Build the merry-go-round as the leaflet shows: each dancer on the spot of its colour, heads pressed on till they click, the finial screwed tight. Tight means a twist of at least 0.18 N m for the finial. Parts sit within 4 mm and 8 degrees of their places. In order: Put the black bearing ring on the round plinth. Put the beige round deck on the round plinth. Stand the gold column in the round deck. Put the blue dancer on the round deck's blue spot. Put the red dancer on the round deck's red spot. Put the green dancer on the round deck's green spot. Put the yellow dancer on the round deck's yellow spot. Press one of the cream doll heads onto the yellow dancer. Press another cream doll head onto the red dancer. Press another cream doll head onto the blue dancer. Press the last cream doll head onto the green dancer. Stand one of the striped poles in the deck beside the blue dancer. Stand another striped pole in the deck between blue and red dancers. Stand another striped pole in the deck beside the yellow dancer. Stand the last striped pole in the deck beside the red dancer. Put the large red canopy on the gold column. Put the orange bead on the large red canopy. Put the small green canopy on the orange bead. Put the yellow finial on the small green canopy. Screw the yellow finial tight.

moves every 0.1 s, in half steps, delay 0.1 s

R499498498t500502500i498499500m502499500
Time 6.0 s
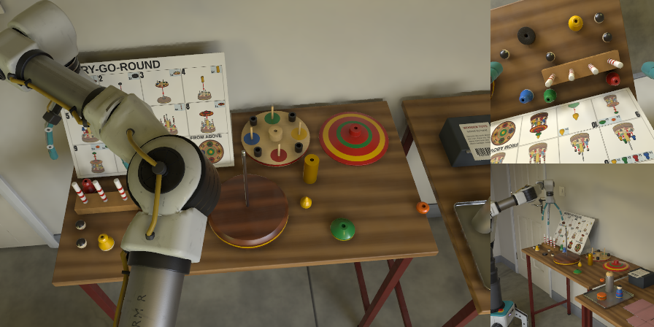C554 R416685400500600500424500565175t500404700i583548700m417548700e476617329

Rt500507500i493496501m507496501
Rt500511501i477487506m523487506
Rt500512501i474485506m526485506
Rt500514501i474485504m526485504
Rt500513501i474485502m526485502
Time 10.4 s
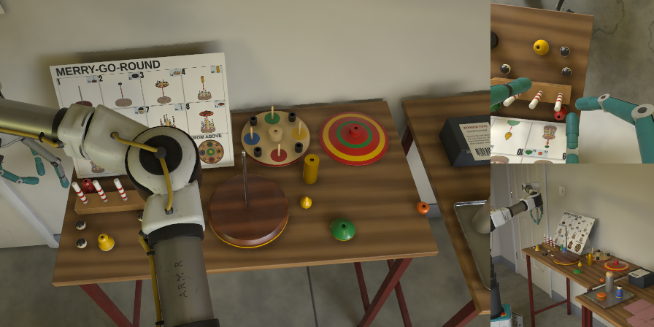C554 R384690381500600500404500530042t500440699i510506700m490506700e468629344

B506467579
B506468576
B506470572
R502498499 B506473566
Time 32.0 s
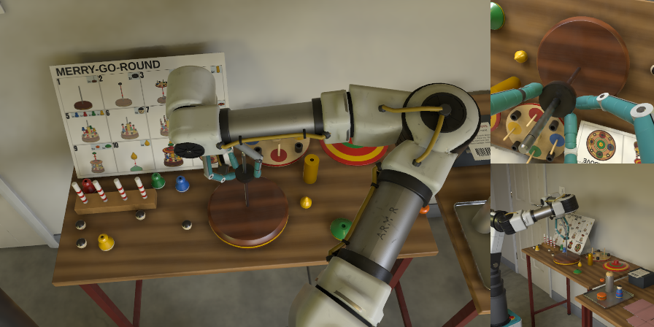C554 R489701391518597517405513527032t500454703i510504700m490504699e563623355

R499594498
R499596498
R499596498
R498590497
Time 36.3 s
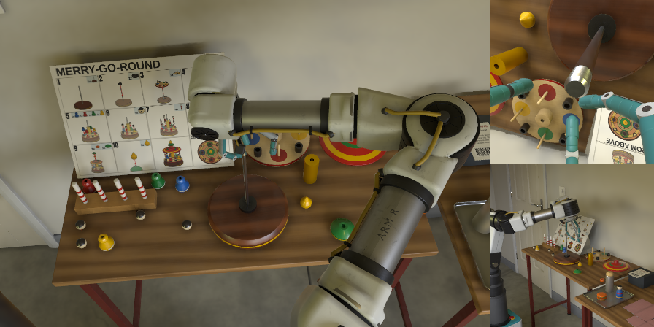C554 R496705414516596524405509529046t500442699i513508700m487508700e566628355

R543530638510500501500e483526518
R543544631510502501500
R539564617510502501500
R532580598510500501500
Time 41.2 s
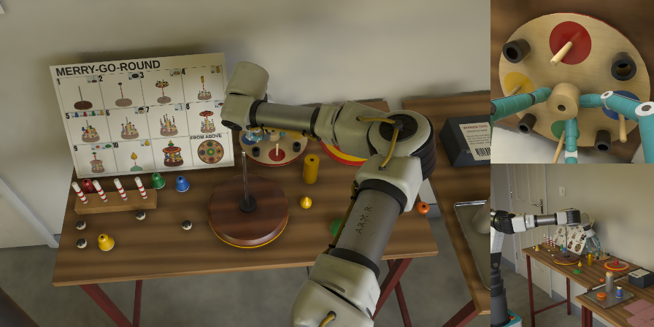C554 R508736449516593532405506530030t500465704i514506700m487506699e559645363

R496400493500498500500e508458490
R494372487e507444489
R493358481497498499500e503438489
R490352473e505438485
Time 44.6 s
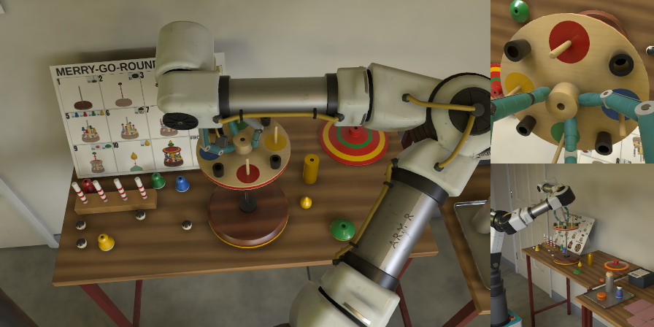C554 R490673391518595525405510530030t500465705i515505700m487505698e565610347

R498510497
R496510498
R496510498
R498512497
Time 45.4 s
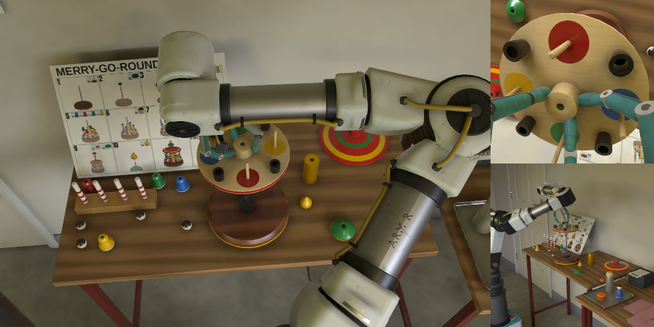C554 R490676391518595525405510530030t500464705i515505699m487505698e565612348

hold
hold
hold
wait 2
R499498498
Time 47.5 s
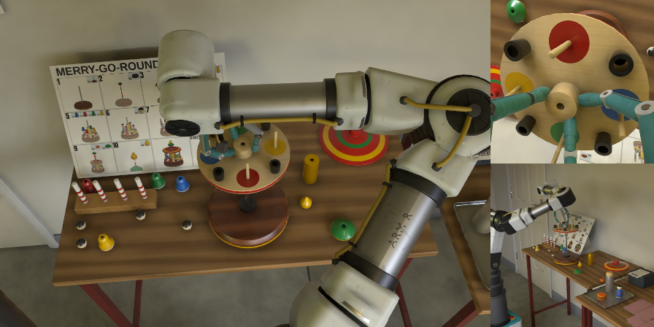C554 R490676391518595525405510530030t500464705i515505699m487505698e565612348

hold
R497494495
hold
hold
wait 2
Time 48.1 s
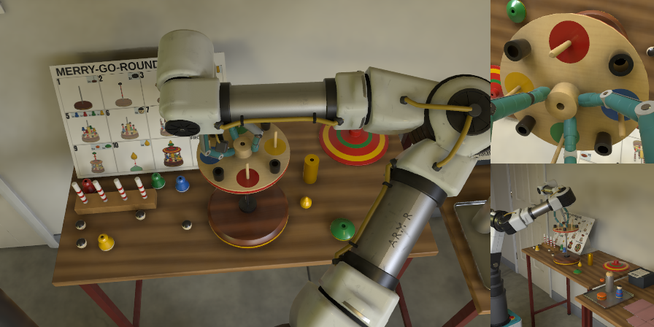C554 R490676391518595525405510530030t500464705i515505699m487505698e565612348

R498498497
R498502497
R497506499
R497508499
hold
R498496497
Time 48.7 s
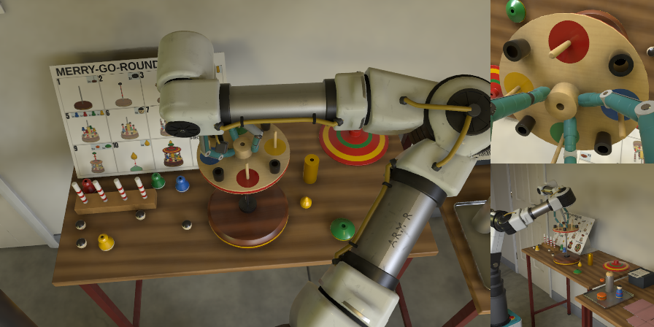C554 R490676391518595525405510530030t500464705i515505699m487504698e565612348

hold
hold
hold
hold
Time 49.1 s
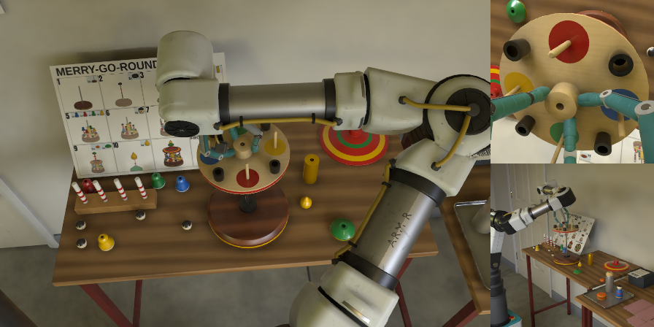C554 R490676391518595525405510530030t500464705i515505699m487504698e565612348

hold
R498494497
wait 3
R500498496
R500502496
R500506496
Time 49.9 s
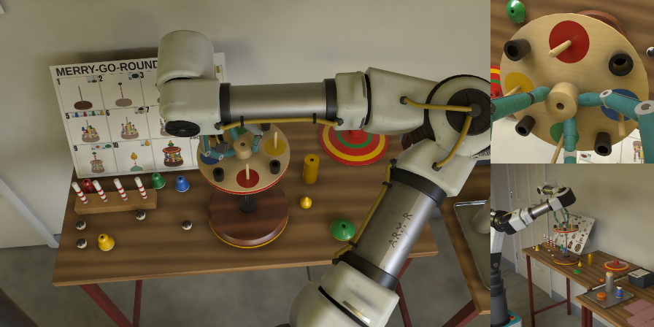C554 R490676391518595525405510530030t500464705i515505699m487504698e565612348

hold
hold
hold
hold
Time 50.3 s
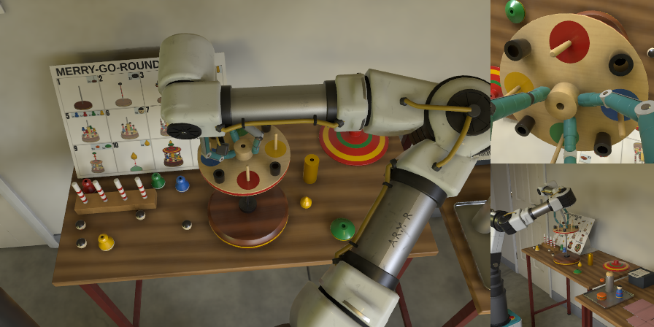C554 R490677391518595525405510530030t500464705i515504699m487504698e565612348

R498516497
R498538497
R498566497
R498584497
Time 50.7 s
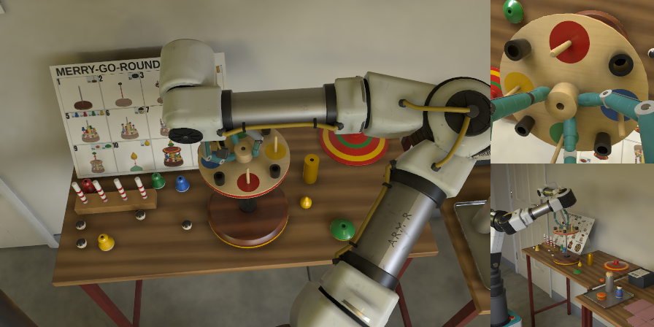C554 R490681391518595525405510530030t500464705i515504699m487504698e565614349

R498596497e508546516
R498600497e505544516
R498604497
R499604498
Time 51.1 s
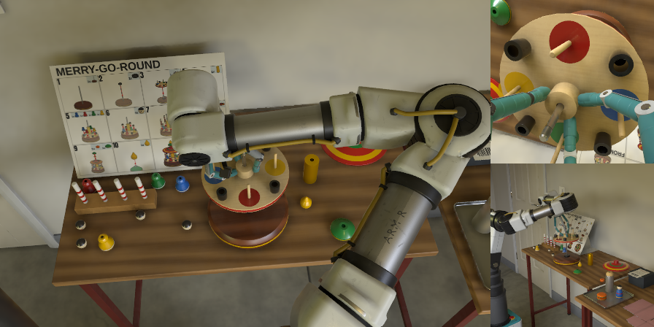C554 R490696391518595525405510530030t500464705i515505699m487504698e566620352

R499602498
R498602497
R500596496e498548515
R500588496
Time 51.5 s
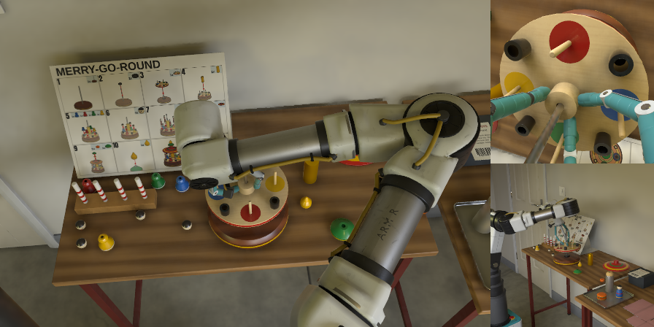C554 R490713391518595525405510530030t500464705i515504699m487504698e566628355

R501568497502500499500
R498548497
hold
R498510497
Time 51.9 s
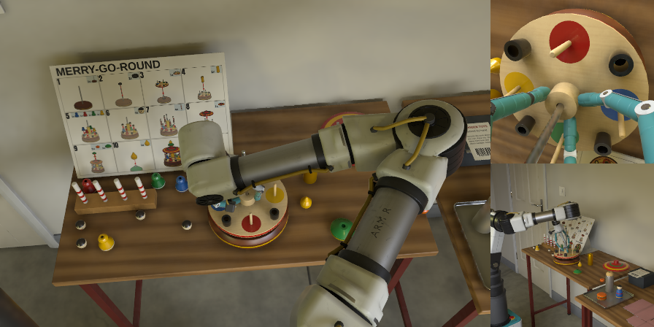C554 R490724391519595525405511530030t500464705i515505699m487504698e565634357

hold
hold
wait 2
Rt500487499i505503500m493504500
Rt500478499i509505500m487507500
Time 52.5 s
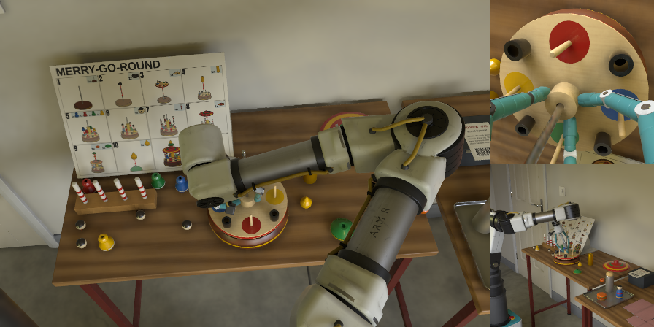C554 R490725391518595525405510530030t500464705i515505699m487504698e565635357

Rt500476499i512507500m486508499
R499498498t500482497i504503500m496504500
Rt500501497i496500500m505500501
Rt500509497i493499500m507498501
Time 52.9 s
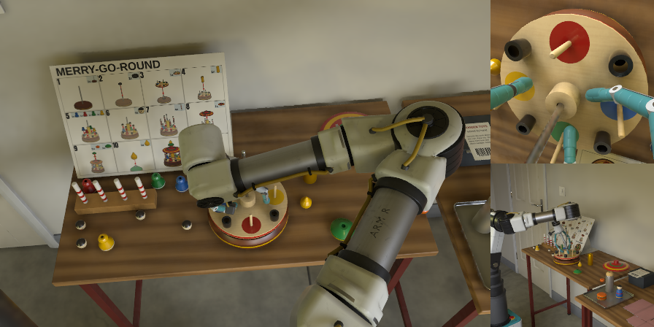C554 R490725391518595525405510530066t500438703i525510699m474512698e565634357

Rt500511498i495500500m506498501
Rt500506499i497500500
Rt500503500
Rt500502500
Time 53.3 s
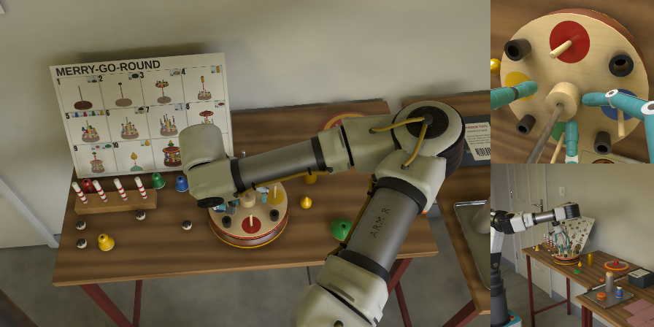C554 R490725391519595525405511530048t500449700i518510699m482510699e565634357

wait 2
R499480498
R499458498
R501426502497500502500
R505402509493500504500
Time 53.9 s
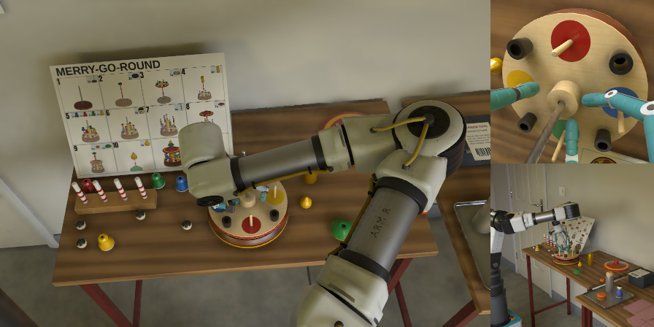C554 R490723391518595525405510530046t500450700i517510699m483510699e565634357

R513390529490502506500e526458470
R524392551488502507500e530462468
R543404574486502508500e532476468
R562422589487500510500e532490471
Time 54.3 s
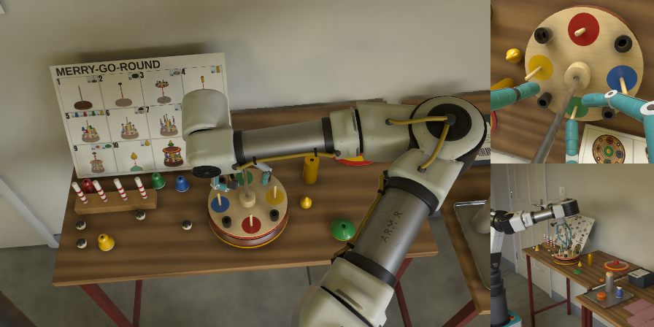C554 R492708395516596521405509530046t500450700i517510699m483509699e568627353

R582444595487500510500
R599464589487500510500
R614490575487500510500
R624512557486500508500
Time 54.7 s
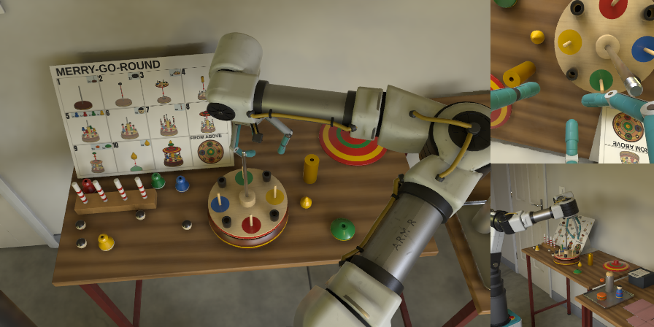C554 R503698408510599514405506530046t500450700i517510699m483510699e573627349

R628538536488500507500e553538460
R623558521488500507500
R606580508489502509500
R584592500489502509500
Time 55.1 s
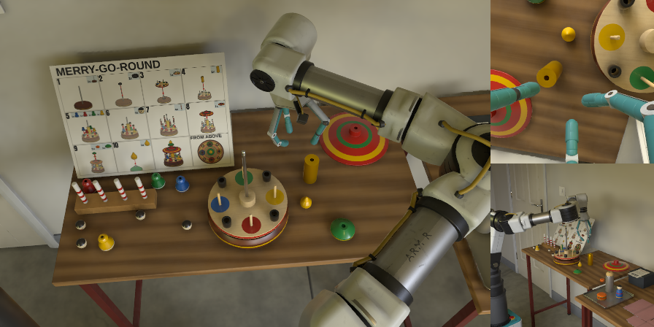C554 R523702416505600506404503529046t500450700i517510699m483510699e581632343

R555586497
R530568496493500504500
R512542497
R503520498
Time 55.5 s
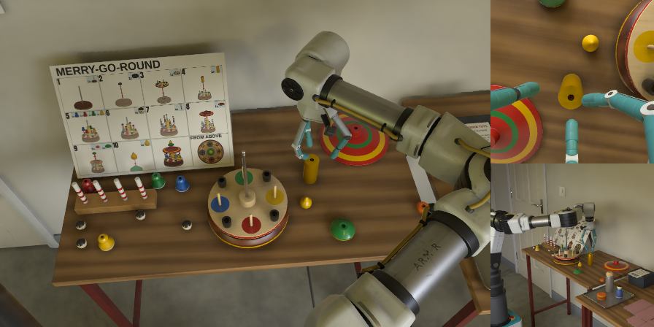C554 R533716415501600501405500530046t500450700i517510699m483509699e586639339

hold
hold
hold
Rt500503500i509506500m491506500
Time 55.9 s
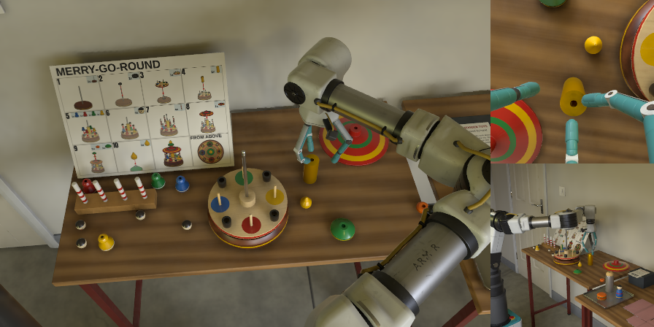C554 R534719415500600500404500530046t500450700i517510699m483510699e586640339

Rt500508500
Rt500512500i507504500
Rt500512500
Rt500501500i499500500m501499500
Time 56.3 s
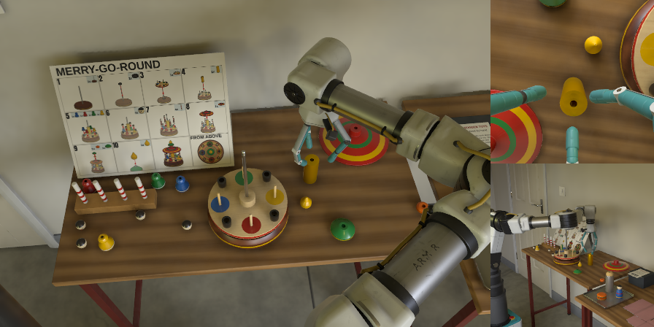C554 R534719415500600500404500530053t500461700i526515699m474515699e586640339

Rt500509498i486492497m514492497
Rt500503500i501500500m499500500
Rt500504501i505502501m495503501
R498500497t500501501
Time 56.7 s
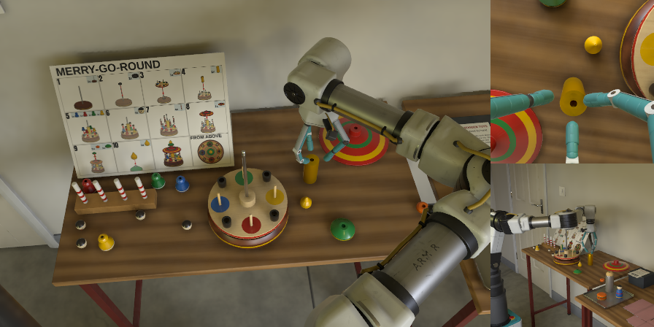C554 R534719415500600500404500530042t500468699i522512699m478513699e586640339

R498514497
R498530497
R498552497e497514507
R496564498e497518507
